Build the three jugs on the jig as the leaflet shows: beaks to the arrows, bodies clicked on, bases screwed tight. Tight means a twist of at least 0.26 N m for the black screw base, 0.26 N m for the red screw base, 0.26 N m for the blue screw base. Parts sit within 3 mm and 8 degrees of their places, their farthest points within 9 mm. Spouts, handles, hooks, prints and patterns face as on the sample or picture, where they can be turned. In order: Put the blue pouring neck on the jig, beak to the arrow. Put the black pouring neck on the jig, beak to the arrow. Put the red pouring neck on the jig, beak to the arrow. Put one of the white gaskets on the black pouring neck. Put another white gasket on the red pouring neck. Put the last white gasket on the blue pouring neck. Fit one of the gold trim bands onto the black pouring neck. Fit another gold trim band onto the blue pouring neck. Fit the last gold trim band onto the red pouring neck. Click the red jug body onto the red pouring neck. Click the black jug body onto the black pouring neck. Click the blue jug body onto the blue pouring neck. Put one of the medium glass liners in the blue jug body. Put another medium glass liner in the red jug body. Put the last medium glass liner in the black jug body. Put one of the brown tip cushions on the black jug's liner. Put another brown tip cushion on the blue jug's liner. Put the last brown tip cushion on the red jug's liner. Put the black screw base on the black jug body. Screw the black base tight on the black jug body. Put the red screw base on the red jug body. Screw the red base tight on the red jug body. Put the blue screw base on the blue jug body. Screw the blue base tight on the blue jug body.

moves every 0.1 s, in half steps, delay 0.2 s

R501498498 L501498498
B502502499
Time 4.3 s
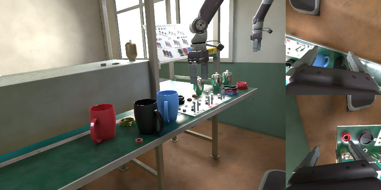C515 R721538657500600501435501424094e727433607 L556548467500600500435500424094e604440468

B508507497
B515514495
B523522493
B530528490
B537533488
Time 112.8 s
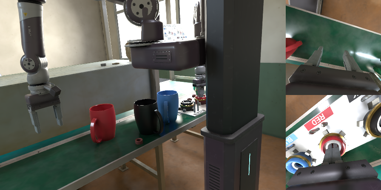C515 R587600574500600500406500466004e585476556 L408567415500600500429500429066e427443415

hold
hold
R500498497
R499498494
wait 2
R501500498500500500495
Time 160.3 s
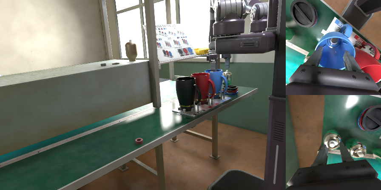C515 R672572676500600499451499413040e670469624 L618563600500600500457500410069e610449559

R501518496 L468464463
R498508496 L447482443
R498500496503500500474 L433494425499502502497
L428498419
L427500418
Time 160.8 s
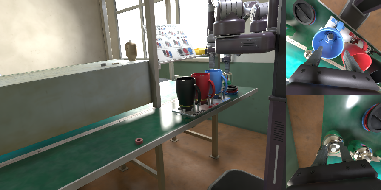C515 R672579677500600499451499413040e670475625 L611553593500600501457501410069e605437554

L425502417
L427502418498502499500
R500500497500500500495 L427502418
L425502417
L425500417499500502497
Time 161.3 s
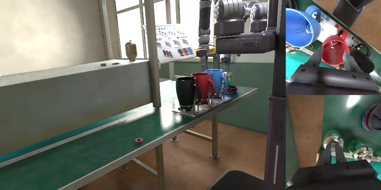C515 R672578677500600500451500413018e670475625 L592553572500600501455501411066e592430549

L424500418
L425502419500502500500
L427502418
L426500422
L423498423
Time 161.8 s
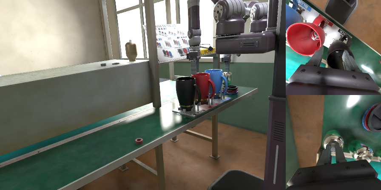C515 R672578677500600500451500413018e671475625 L571554550500600501454501411063e574427543

L424500421499502502500
L425502419499502502497
L426510422
L426518425
L429530425499502502500
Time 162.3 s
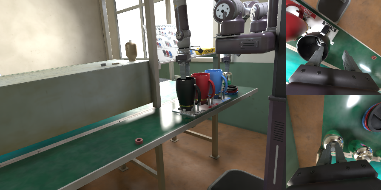C515 R672578677500600500451500413018e671475625 L551555529501600501453501412061e554428525

L431538426
L431542426
L431544426499500502497
L431544429
L433542430
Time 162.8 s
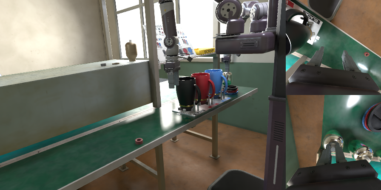C515 R672578677500600500451500413018e671475625 L532563509500600500452500412060e536436507

L439538435502502501500
L443536440
L455528454
L476514475
L494504491e468502496
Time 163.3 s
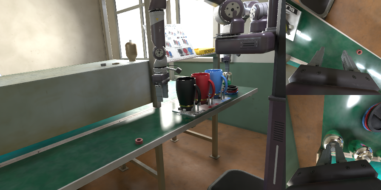C515 R672578677500600501451501413018e671475625 L515574491501600500452500413057e526448490

L501500498499500502500
R501500498
L501500498
hold
L489506484
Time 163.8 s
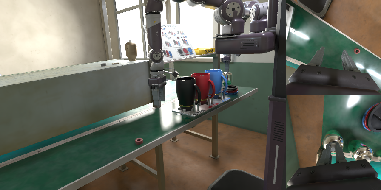C515 R672578677500600500451501413018e671475625 L512576488500600500452500412057e522449487

L461524456
L439540435500502500497
L433544425
L432542424
L433542425
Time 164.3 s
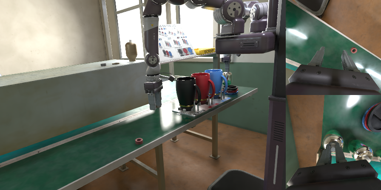C515 R672578677500600500451500413018e671475625 L505580480500600500451501413054e520455481

L439542432
L449544442
L462542457
L479536474
L490526490
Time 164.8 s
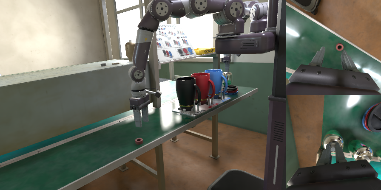C515 R672578677500600501451501413018e671475625 L487594461501600501451501413054e518476467

L500512497
hold
hold
hold
hold
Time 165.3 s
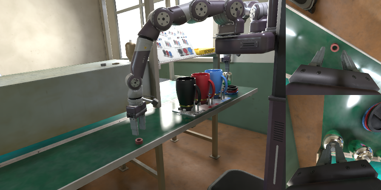C515 R672578677500600501451501413018e671475625 L485598459500600500451500413054e518480467

hold
L502498501
hold
L503500500
L503500500500502500500
hold
R501498498
R501488498
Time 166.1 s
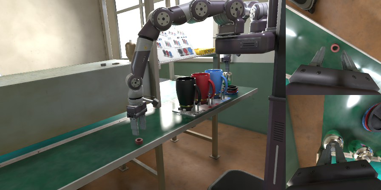C515 R672578677500600501451501413018e671475625 L485598459500600500450500413054e518480467

R501474498
R496444495
R492416487
R487396480
R483390472
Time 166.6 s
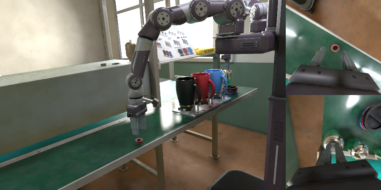C515 R671568676500600501451501413018e670465623 L485598459500600500450500413054e518480467

R480390467
R475394464
R468412453 L501498498
R460432443
R451446428
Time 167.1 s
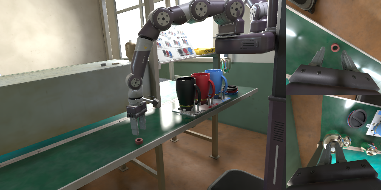C515 R666544668500600501451501413018e667444616 L485598459500600500450500413054e518480467

R444454418
R440460413
R440460413
R440460413
R440462413
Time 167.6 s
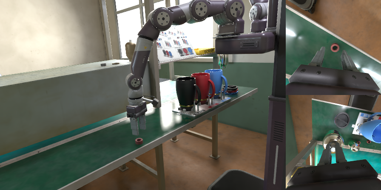C515 R651532648500600501451501413018e660425602 L485598459500600500450500413054e518480467

R442462414
R440464413
R440472410
R440480410
R438488409
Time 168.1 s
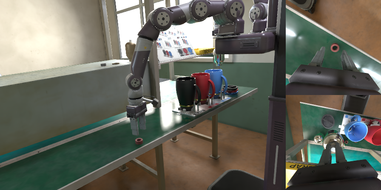C515 R633522622500600501451501413018e652412581 L485598459500600500450500413054e518480467

R439496412
R447516423
R459540437
R477570460
R492592484
